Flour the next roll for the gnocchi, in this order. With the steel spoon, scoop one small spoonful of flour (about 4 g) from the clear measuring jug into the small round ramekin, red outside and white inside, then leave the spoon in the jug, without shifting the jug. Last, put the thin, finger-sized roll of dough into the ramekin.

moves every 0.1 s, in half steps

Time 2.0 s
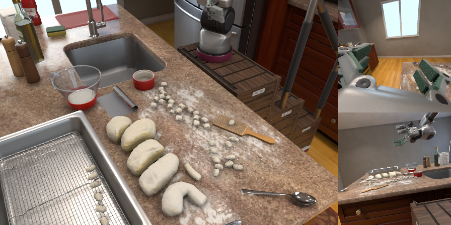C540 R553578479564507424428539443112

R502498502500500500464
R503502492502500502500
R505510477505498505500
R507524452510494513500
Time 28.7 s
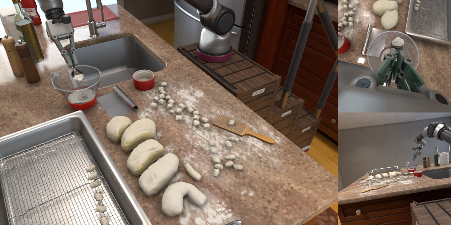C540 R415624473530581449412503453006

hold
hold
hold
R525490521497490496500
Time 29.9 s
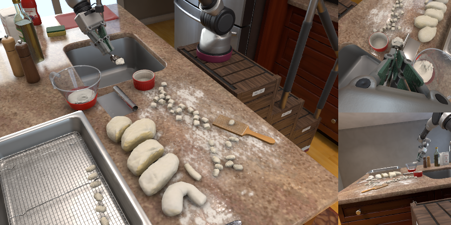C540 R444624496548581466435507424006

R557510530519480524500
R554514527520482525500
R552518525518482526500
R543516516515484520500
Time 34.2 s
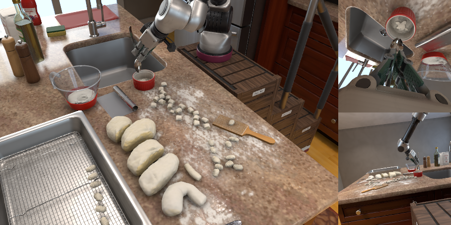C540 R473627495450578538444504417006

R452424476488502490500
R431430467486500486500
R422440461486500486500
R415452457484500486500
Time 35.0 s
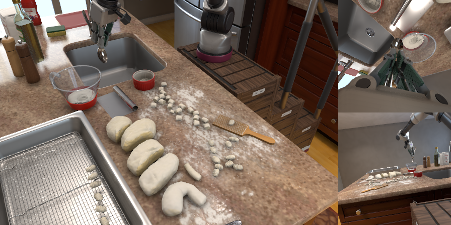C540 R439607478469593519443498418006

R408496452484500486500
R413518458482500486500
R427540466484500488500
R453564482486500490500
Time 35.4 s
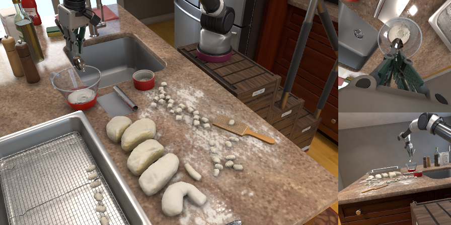C540 R420611468479597508442495418006

R479584497489500492500
R493590507489500493500
R495588509491500493500
R497572507493500493500
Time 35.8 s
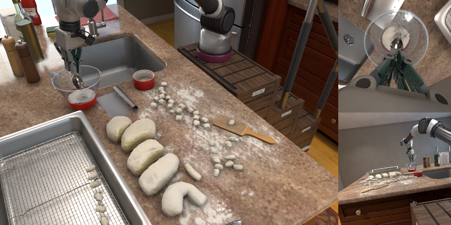C540 R416630469485599501442492419006

R501554504493500495500
R503538504493500495500
R503530504
R500520502497500496500
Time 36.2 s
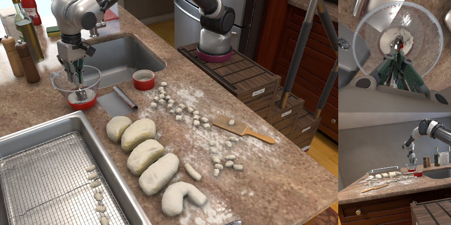C540 R416641469489599497441491419006

R502512500498500498515
hold
hold
hold
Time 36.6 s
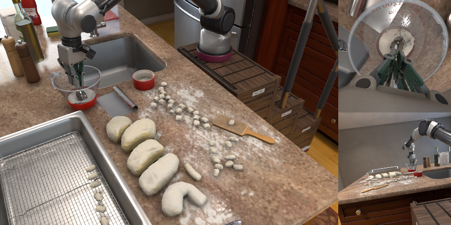C540 R416643469490599496441491420006

hold
hold
hold
hold
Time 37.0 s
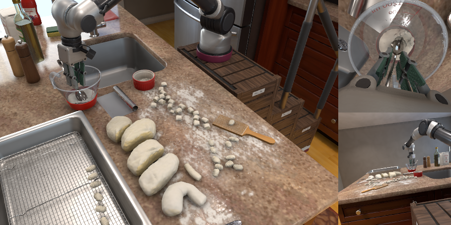C540 R416643469490599496441491420021

hold
hold
hold
hold
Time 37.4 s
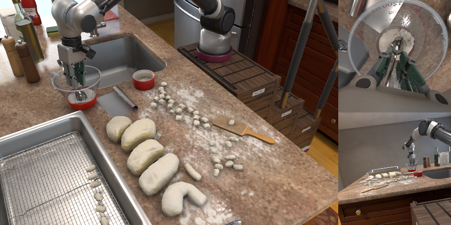C540 R416643469490599496441491420021

hold
hold
hold
R503482504
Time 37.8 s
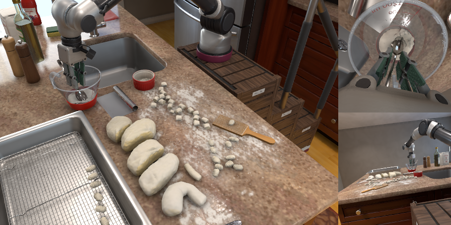C540 R416643469490599496441491420021

R505462503
R509436505
R512424502498500500500
R529426488492500499500
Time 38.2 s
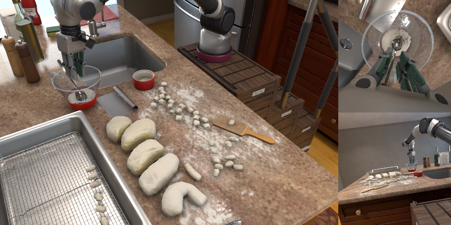C540 R418631470490599495441490420021

R548442469484502498523
R565460446476502499500
R578476434469502498500
R587490429469504496500
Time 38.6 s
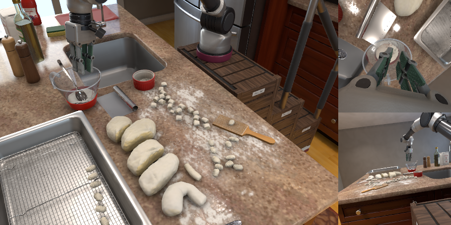C540 R430623459490597479440478423021

R587496429469506494500
R587500427471506492500
R587502427473506492500
R587506427476504489500
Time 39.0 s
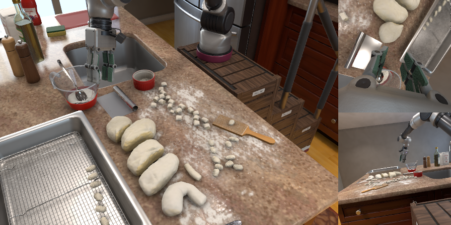C540 R449623443493591460435465432044

R587508429480504485500
R587508429481504482500
R587510429483506482500
R587514429485506480500
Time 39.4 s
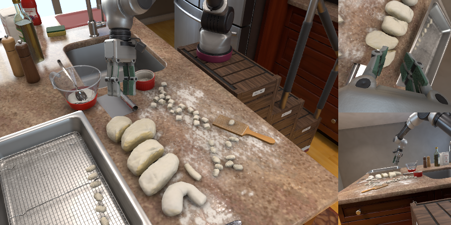C540 R467625427501586448429464439044

R587514429485504480500
R585516431487504478500
R585518431489504477500
R587520431492502475500
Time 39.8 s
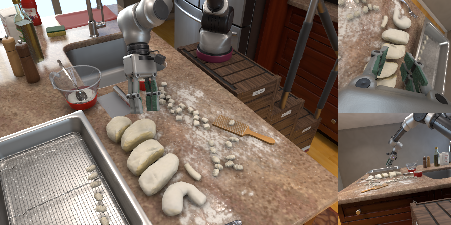C540 R485629412512580441422471445044

R587520431494500473500
R585524431496498470500
R584528434498496470500
R580532436500496470500
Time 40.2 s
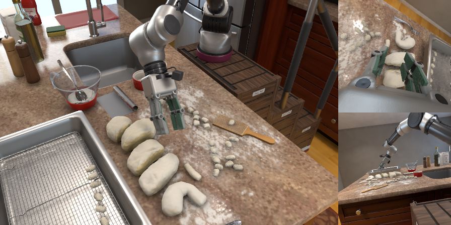C540 R503634397528574439417486445044

R576532441500496472500
R556528456499498478500
R536518471498498484500
R518508487
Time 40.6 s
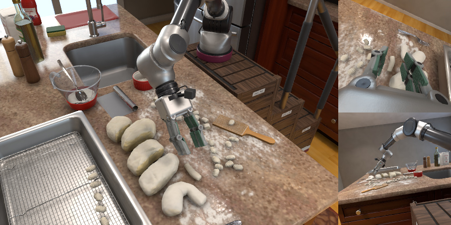C540 R515641386540569440417499444044

hold
hold
hold
hold
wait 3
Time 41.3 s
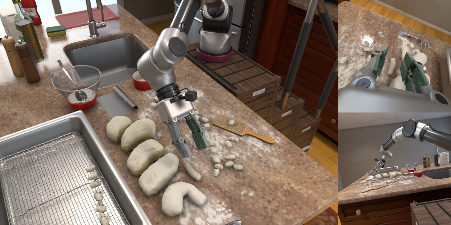C540 R516641386541568440417500444044

R500508498500500500492
R501524494500498500500
R502544488500496500500
R504552483
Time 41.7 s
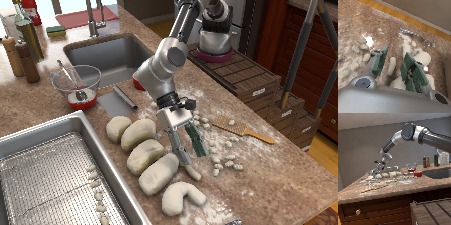C540 R516649383542568441419500442043

R504548487500498500500
R505534495
R504518499
R502508500
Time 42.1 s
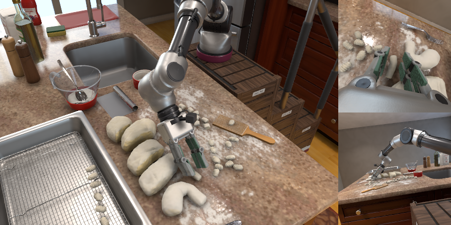C540 R517656382543568441419500442036

R502502500
R500498502
hold
R501496504500500500480
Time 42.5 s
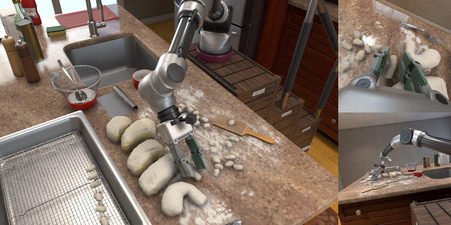C540 R517656381543568441419500442036

hold
hold
hold
hold
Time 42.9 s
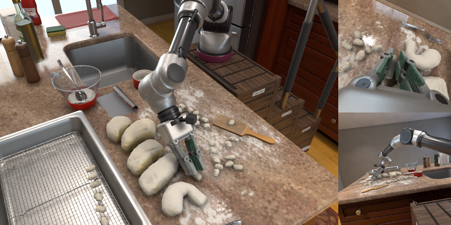C540 R517656382543568441419500442016

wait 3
R500484502
R501470504
R499454508
R496444517500502500500
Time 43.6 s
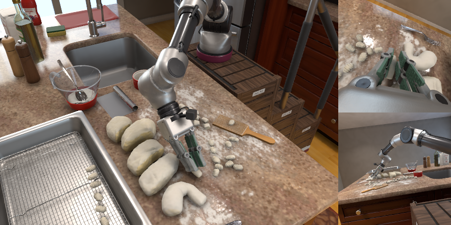C540 R517651382543568441419500442016

R484446543500508500500
R474456570500512500500
R467466592502514502500
R465474598502516502500
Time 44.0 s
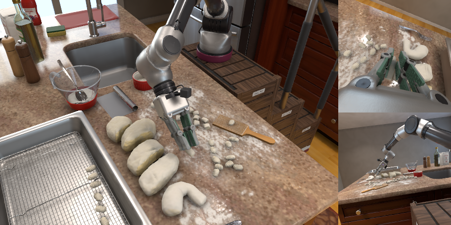C540 R512642395538569438414500448016

R464480602502516502500
R464486602504516501500
R462488602504516501500
R462490602504516499500
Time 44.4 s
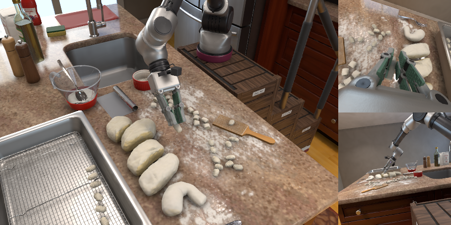C540 R504639416529570435408500460016

R464492602502516500500
R464494602502516502500
R462494602504516501500
R462494602504514501500
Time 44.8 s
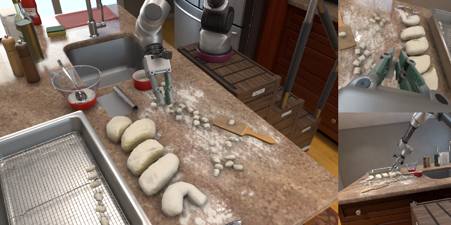C540 R496638438521571432404500471016

R462496602504514501500
R462498602504516499500
R462498602504516499500
R462498602502516502500
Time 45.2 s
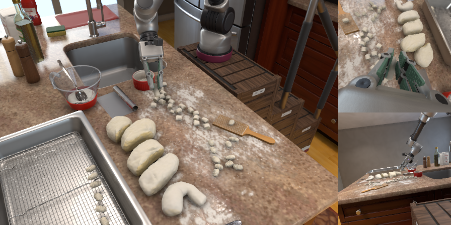C540 R487638460513572432402501483016

R464500602502516502500
R464502602504516501500
R462504600504516501500
R465506594504516501500
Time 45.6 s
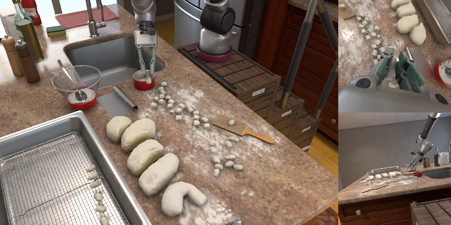C540 R479639482504573432400500495016

R474504572502512500500
R483504549502508500500
R491502523
hold
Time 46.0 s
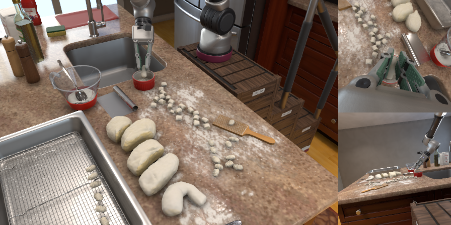C540 R475640493499574432400500501016

hold
hold
hold
hold
R504496499
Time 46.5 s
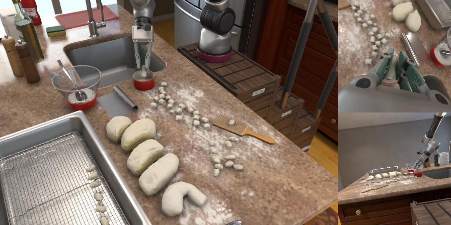C540 R475640493499574433400500501016

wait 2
R502498500
hold
R502498500
R502504500
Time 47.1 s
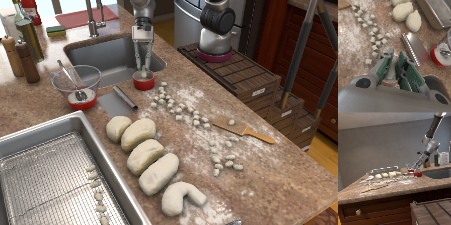C540 R475640493499574433400500501016

R502516502
R500530502
R500540502
R500540500
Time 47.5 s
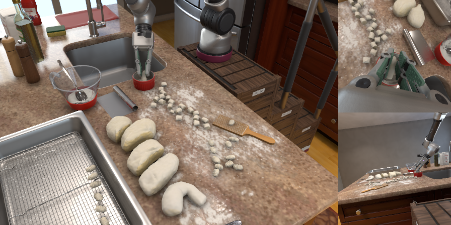C540 R475648493499574433400500501016

R500532502
R502520502
R502512502
hold
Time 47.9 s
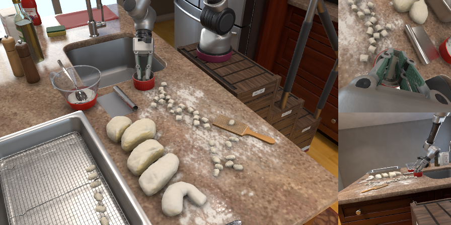C540 R475652493499574433400500501016

R502498500
hold
hold
hold
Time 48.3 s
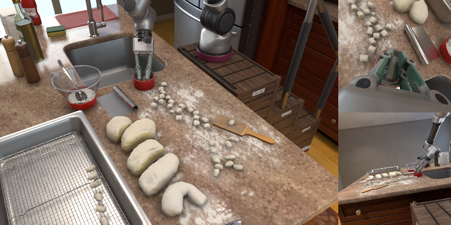C540 R475652493499574433400500501016

hold
hold
R502496502500500500509
hold
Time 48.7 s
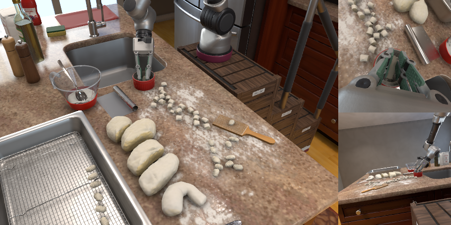C540 R475652493499574433400500501016

R502498500
R502498500
R502496500
R502486502
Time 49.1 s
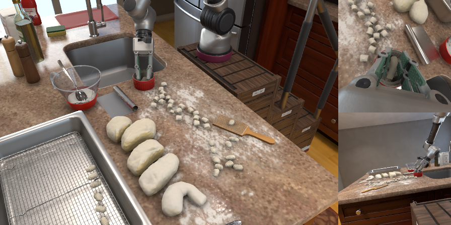C540 R475652493499574433400500501025

R502472502
R502454502
R501438504502500502540
R502424512502500502540
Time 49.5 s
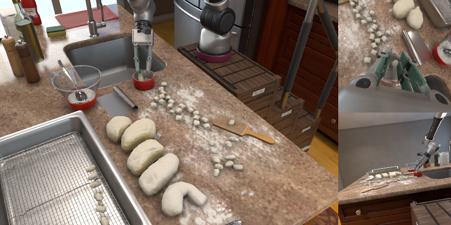C540 R475641494499574433400500501025

R503414520500500500540
R502408526500500500540
R500408528500500500540
R502414528500500500540
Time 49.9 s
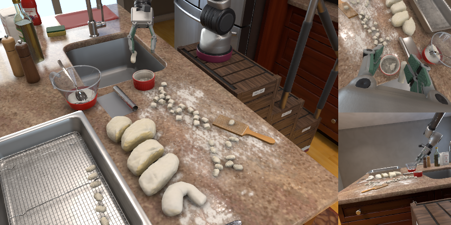C540 R475622499499574433400500501065

R503424524500500500540
R502444516500500500540
R501464510500500500540
R501484504500500500540
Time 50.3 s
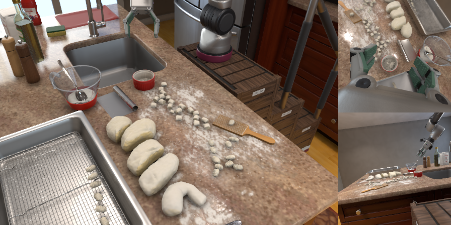C540 R475612503499574433400500501103

R502494502500500500520
hold
hold
hold
hold
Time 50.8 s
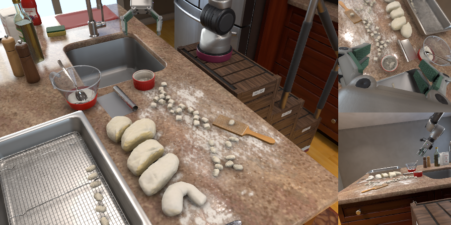C540 R475612503499574433400500501112

R492502513502496502460
R478510531506490501460
R463522550510484503460
R452532561513478504500
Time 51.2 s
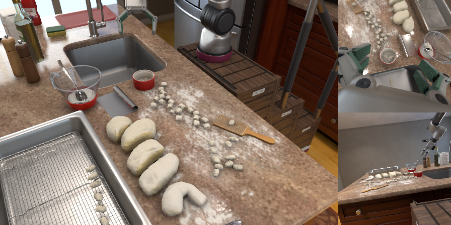C540 R469616510504578437400498492110

R450546562515476504500
R454558557517476504460
R461570550517476504465
R466578543517476504500
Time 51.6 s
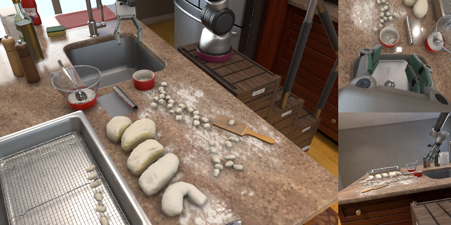C540 R459629522513584447404498474072

R473584534517476504500
R478588529515476504500
R483590523513478504500
R486592518513482504500
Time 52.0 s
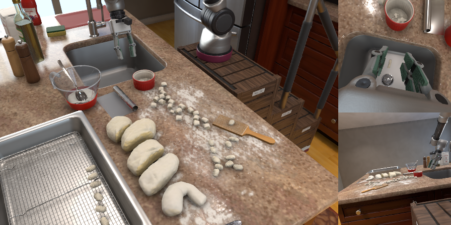C540 R454649528519589458409499458044

R492594513508490503500
R495594509504494501500
R497592507
R497588505
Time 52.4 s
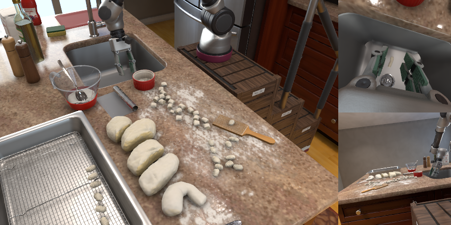C540 R452670530520590462411500454044

R498570502
R500548502
R502522500
hold
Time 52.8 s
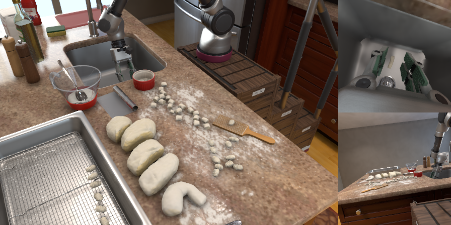C540 R452680530520590462411500454044

hold
hold
R502510502496500499500
R501526504491500495500
R497548507485500492500
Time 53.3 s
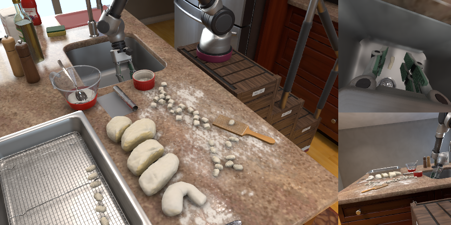C540 R452683531521589460411500454044

R495564507480500491500
R495572509478502489500
R495568509478502489500
R497550507483500492500
